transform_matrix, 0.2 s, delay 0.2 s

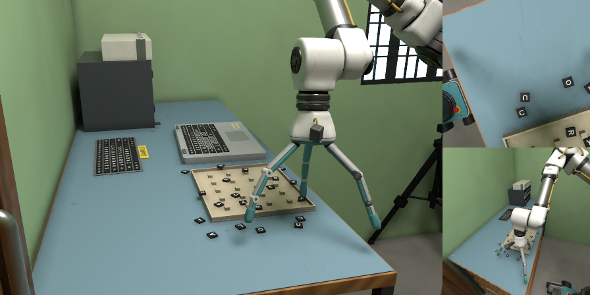R 497 68 29, 5 18 -98, 67 -73 -10, 175, tips 0 -124 183, 107 62 182, -109 63 181. Base. Camera 796 733 415, -19 -93 -33, -98 20 0
matrix: 0.739 0.671 0.053 0.497 0.655 -0.735 0.176 0.068 0.157 -0.096 -0.983 0.029; gripper: 0.175; thumb: 0.000 -0.124 0.183; index: 0.107 0.062 0.182; middle: -0.109 0.063 0.181
base: 0.000 0.000 0.000

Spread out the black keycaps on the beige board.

matrix: 0.739 0.672 0.056 0.503 0.654 -0.734 0.184 0.068 0.165 -0.099 -0.981 0.024; index: 0.107 0.062 0.183; middle: -0.108 0.062 0.182
